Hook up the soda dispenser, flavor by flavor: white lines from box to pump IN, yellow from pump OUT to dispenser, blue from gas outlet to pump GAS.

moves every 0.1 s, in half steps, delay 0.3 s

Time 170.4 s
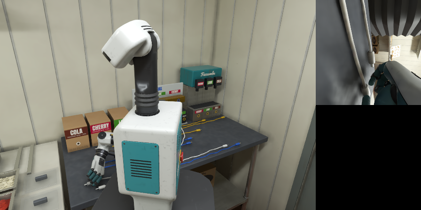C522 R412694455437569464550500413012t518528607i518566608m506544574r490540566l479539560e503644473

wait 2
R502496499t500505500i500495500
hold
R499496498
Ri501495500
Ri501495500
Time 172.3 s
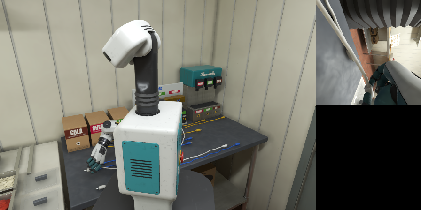C522 R412675460433570475534500406004t518533605i518560607m506544568r490540561l479540555e511624490

R465484549499540498500t500505497i501493496m500501498l500501498
R466490546499540498500i501493497m500501498r499501499
R468494544499540498500t500507497i500492496l500501499
R467494542499540498500t500505497i501493496r499501499
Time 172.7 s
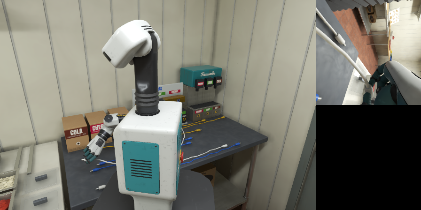C522 R406668470430571493508498400004t518533606i518560607m506544564r491541557l479540552e511609497

R467496542499540498500t501507496i502492495r500502499
R465496543501540497500t501508495i502490494
R466496544501542497500t501510495i502489494
R464496545499542498500t500512494i502487493
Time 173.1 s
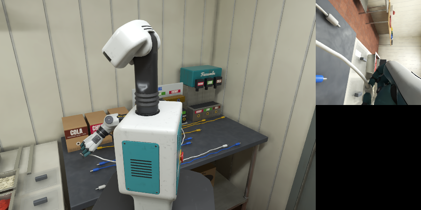C522 R400667480432572512481498402004t518533606i518560607m506545562r490541556l478541551e512610497

R464496545499540498500t501513493i503486492
R465496547501540497500
R463496549501540497500t501516492i503483491
R461496550501542497500
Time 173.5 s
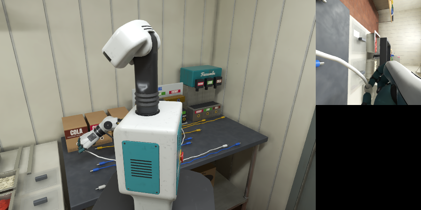C522 R393666490439573529455497411004t518533606i518560607m506545562r490543556l478542551e511622491

R458496553501540497500
R456494558501540497500
R452496566501540497500
R451500570501540496500
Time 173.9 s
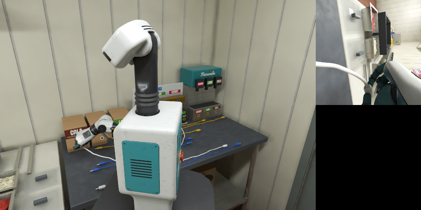C522 R386666501450574544432498426004t517533606i520559608m506545562r490543556l478542551e503635483

R457510564499532498500
R470520545499518498500
R484522528t503516491i501484489
R495510510502502499500
